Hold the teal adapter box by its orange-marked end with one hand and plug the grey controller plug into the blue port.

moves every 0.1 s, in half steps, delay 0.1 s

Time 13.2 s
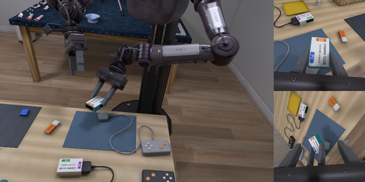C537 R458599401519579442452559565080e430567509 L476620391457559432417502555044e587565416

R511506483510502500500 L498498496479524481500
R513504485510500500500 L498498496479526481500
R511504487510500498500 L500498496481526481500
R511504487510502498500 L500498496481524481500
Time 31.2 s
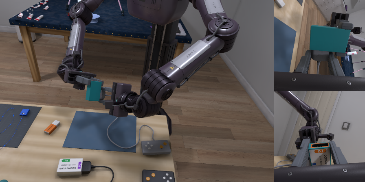C537 R475601394568470433428459445044e437578511 L479615396431537562505417555036e575550408

hold
R523508515506490498500 L488486491
hold
R523508515508490498500 L486486491
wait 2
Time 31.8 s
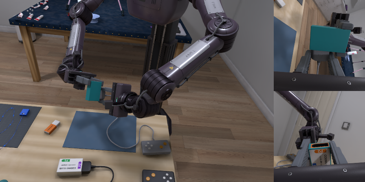C537 R475601394568470433428459445045e437578511 L479615396431537562505417555036e574550408

hold
R519504513504492498500 L494488494496496502500
R512502509502494500500 L500492498
R508500508500496500500 L500494502
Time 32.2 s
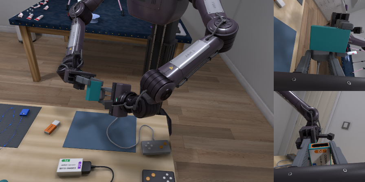C537 R475601394568470433428459445044e437578511 L479615396431538562505417556036e576550408

R504500504500498500500 L502496502
R502498504 L502498504
R498498502500500502500
L500498506
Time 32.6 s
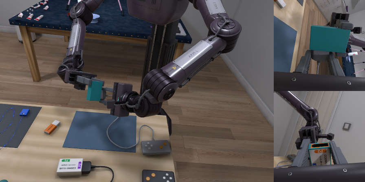C537 R476601394569470434429458444044e437578511 L480615396430538561504417556036e577551408

R498498502500502500500
hold
hold
R498498504 L500498504
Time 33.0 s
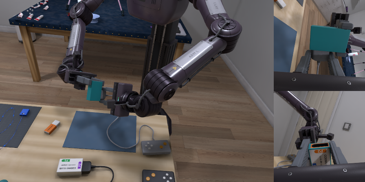C537 R476600394569470434428458444044e438578511 L480615396430538561504417556036e578551408

R500498504 L498498504498500500510
L500498504498500500506
R500498504502500500500
hold
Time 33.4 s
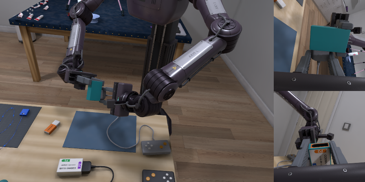C537 R476601394569470434428459444044e437578511 L480615396430538561505418557046e578551408

L502498502
L518496497
R500496502 L534492495
R500498498502502502500 L544490492496498500500
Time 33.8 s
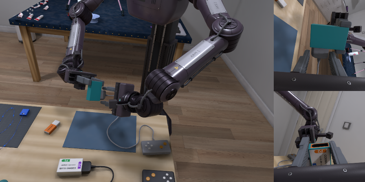C537 R476601394569470434428459444044e437578511 L483614395430538560504418557042e580550408

R500500496506506504500 L544490492490498500500
R498502494514508507500 L532492499482496499500
R496504490522512509500 L516494505474496499500
R495506486527514511500 L505496512470494497500
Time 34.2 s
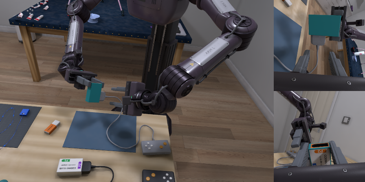C537 R475602391566481427427461444044e432574513 L490613393428545553503426567042e591547410

R495510484529516513500 L497496514466492497500
R495510484531516513500 L495496514464492500500
R495510486531516513500 L495496512464492500500
R495510484531516513500 L495496512464492500500
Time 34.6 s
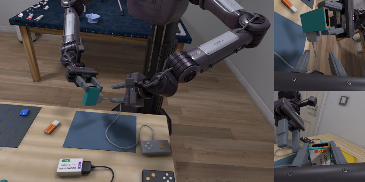C537 R474604387557504418423467445044e425566514 L489613396426558535497446584042e602545413

R495508484531516513500 L495496514464492500500
R495508486530516511500 L495496512464492500500
R493508488532514509500 L496496510464492500500
R495508488532514507500 L496496506464494498500
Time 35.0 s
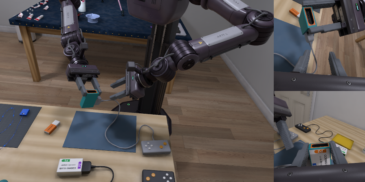C537 R473607384546529416419474447044e423559511 L488612398425565513492471595042e608543416

R495506488532514505500 L498496504464494498500
R496506492534514501500 L498496502464494500500
R494506492534514501500 L498496500466494497500
R496506492534512501500 L498496502466496497500
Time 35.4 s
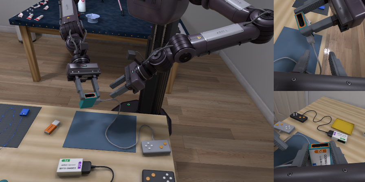C537 R472609381536550422414486451044e424553505 L488612398426567492487498599042e611543417

R496506492534512501500 L498494502464496498500
R496506494534514499500 L500494500464494500500
R496506494534514499500 L498494500464494500500
R496504494534514501500 L498494502464494498500
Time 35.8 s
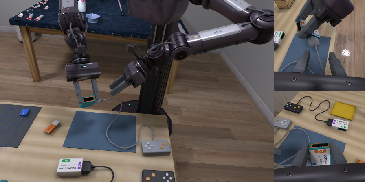C537 R471611379530569434409499458044e430547496 L488611397427562471484525595042e612544418

R496504494534514501500 L498492502464496498500
R496504496534512501500 L498496500466496499500
R498504498530512501500 L492496496468494499500
R498502498524510501500 L486504493476496499500
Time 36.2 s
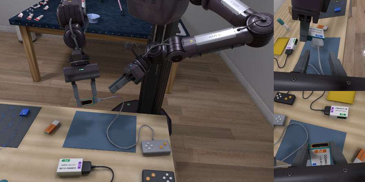C537 R471612377524583450406508468044e442541485 L487610396429553453481549585042e610548418

R498500500516506499500 L479510487482498499500e465520488
R498498504510504500500 L475514483
L475512485496498500500
L486508495
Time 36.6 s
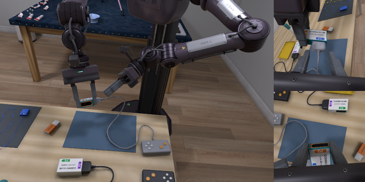C537 R470613376523588457405511472044e449539480 L482613393430550448480556580042e604552416

hold
R502496504
hold
L500498502
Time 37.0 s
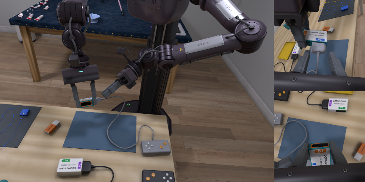C537 R470612376523587457405511472044e449538480 L481613393431550448480556580042e603552416

hold
hold
hold
R500498508
hold
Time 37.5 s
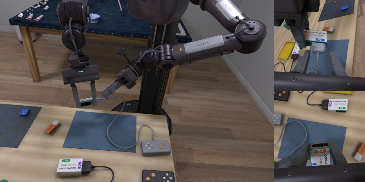C537 R470613376523587457405511472044e449539480 L481613392431550448480556580042e603552416

hold
hold
L490498498500502500500
L478500495
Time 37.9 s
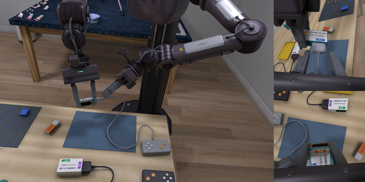C537 R470613376523587457405511472044e449539480 L481613392430550448480556581042e603552416

L474504491500502498500
L478506491
L482506493
L488506495
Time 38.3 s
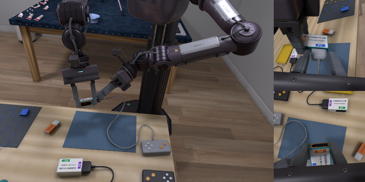C537 R470613376523587457405511472044e449539480 L475615390430550449481556581042e598554414

L494504498
L498500500
hold
L500498502500500500460
L500498504500500500460
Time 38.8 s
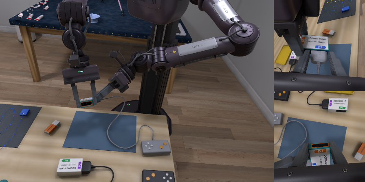C537 R470613376523587457405511472044e449539480 L475616389430550449481556581042e597554414

L500498504500500500460
hold
L500498502500500500461
hold
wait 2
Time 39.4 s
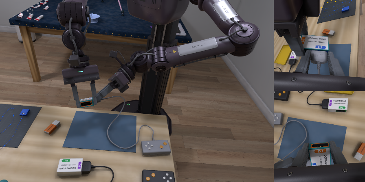C537 R470613376523587457405511472044e449539480 L475615389430550449481556581036e597554414

hold
hold
R500498506500500500512
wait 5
R498490508
